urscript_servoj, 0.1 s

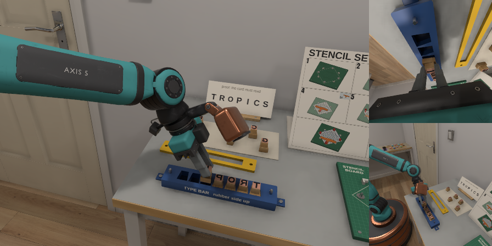R joints -18 -11 124 -30 51 67, 585 77 64, 42 -27 -87, 55 83 0, 21. Camera 369 -419 542, 26 80 -54, 96 -29 2
servoj([-0.3095, -0.1970, 2.1696, -0.5201, 0.8888, 1.1700])
rq_move(207)

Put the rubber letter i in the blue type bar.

servoj([-0.3115, -0.1948, 2.1719, -0.5224, 0.8858, 1.1749])
rq_move(253)
